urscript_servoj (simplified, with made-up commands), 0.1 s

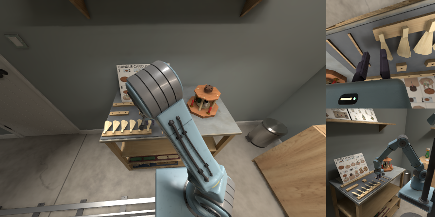R joints -57 31 -28 115 11 47 2, 423 256 90, -3 -1 -100, 1 100 -1, 26. Torso joints 493. Base. Camera 20 181 660, 68 -3 -73, -5 -100 0
servoj([-0.9861, 0.5498, -0.4951, 2.0104, 0.1866, 0.8290, 0.0293])
rq_move(164)
set_torso([0.493])
set_base([0.000, 0.000, 0.0000])

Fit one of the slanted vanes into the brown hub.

servoj([-0.9775, 0.5921, -0.4483, 2.0077, 0.2339, 0.8021, 0.0193])
